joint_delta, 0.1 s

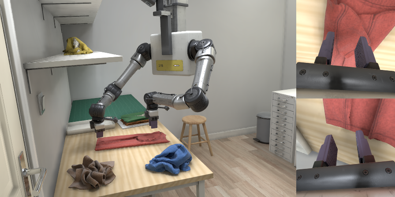R joints 42 19 -52 70 33 -111 63, 535 -222 75, -22 -35 -91, 43 80 -42, 37. L joints 51 18 -99 115 47 -88 63, 280 -6 84, 0 -1 -100, 62 79 -1, 41. Torso joints 445. Base. Camera 1394 908 576, -75 -63 -22, -63 77 -6

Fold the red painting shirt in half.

R491526499557525518459500 L500500500501500499501500 B500500500
